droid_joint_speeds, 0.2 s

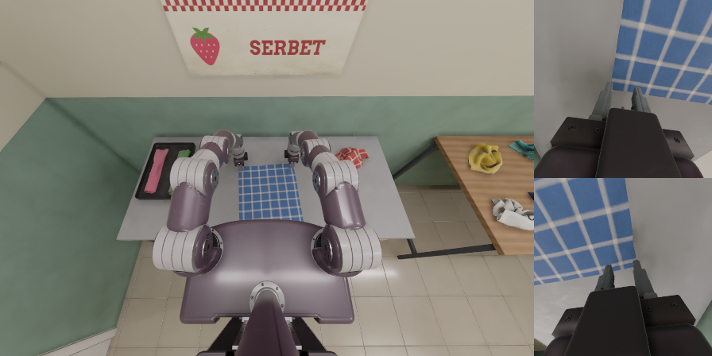R joints -6 80 27 29 0 43 -88, 571 -139 847, 1 0 -100, 100 7 1, 36. L joints -5 73 34 34 0 38 -81, 552 150 848, 1 0 -100, -100 -7 -1, 36. Torso joints 873. Base. Head 0 62. Camera 9 0 1730, 47 0 -88, 0 -100 0

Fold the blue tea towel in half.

[0.00, 0.07, -0.04, -0.04, 0.00, 0.01, 0.00, 0.62, 0.00, 0.09, -0.05, -0.05, 0.00, 0.01, 0.00, 0.62, -0.001, 0.000, 0.000, 0.00, 0.00, 0.00]
